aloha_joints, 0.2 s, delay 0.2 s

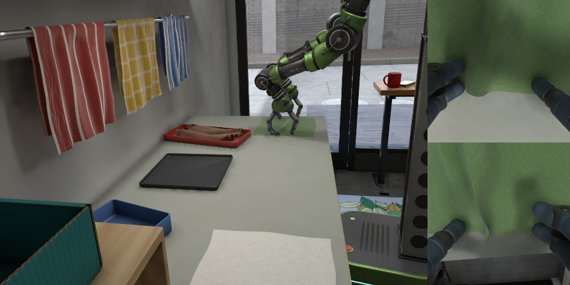R joints -16 24 40 3 -103 5, 475 -101 17, 1 0 -100, 98 18 1, 65, tips 0 -41 145, 12 40 147, -12 41 147. L joints -9 14 55 13 -107 19, 444 142 17, 1 0 -100, -98 -18 -1, 65, tips 0 41 145, 12 -40 146, -12 -41 146. Torso joints 786. Base. Camera 69 1640 515, 40 -85 -33, -91 -40 -6
[-0.154, 0.245, 0.965, 0.220, -1.860, 0.328, 0.51, 0.000, 0.041, 0.145, 0.012, -0.040, 0.146, -0.012, -0.041, 0.146, -0.281, 0.425, 0.691, 0.061, -1.802, 0.090, 0.51, 0.000, -0.041, 0.145, 0.012, 0.040, 0.147, -0.012, 0.041, 0.147, 0.786, 0.000, 0.000, 0.000]

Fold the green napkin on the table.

[-0.154, 0.246, 0.960, 0.220, -1.856, 0.326, 0.44, 0.000, 0.036, 0.145, 0.012, -0.035, 0.146, -0.012, -0.036, 0.146, -0.281, 0.424, 0.688, 0.061, -1.794, 0.091, 0.37, 0.000, -0.037, 0.145, 0.012, 0.035, 0.147, -0.012, 0.036, 0.147, 0.785, 0.000, 0.000, 0.000]
